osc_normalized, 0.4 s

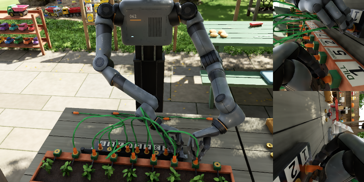R 603 157 55, 64 25 -73, -26 96 10, 1, tips 15 38 122, 25 60 125, 6 51 123, -14 43 57. L 701 236 132, 65 -17 -74, 19 98 -6, 2, tips 15 -37 123, 24 -55 125, 6 -56 125, -14 -43 56. Base. Camera 1343 84 879, -82 -10 -56, -10 99 -4

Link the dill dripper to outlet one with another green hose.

[-0.025, 0.034, 0.087, 0.000, 0.000, 0.000, 1.00, 0.000, 0.000, 0.000, 0.000, 0.000, 0.000, 0.000, 0.000, 0.000, 0.000, 0.000, 0.000, 0.042, -0.006, 0.022, 0.004, 0.011, 0.002, 1.00, 0.000, 0.000, 0.000, 0.000, 0.000, 0.000, 0.000, 0.000, 0.000, 0.000, 0.000, 0.000, 0.000, 0.000, 0.000]
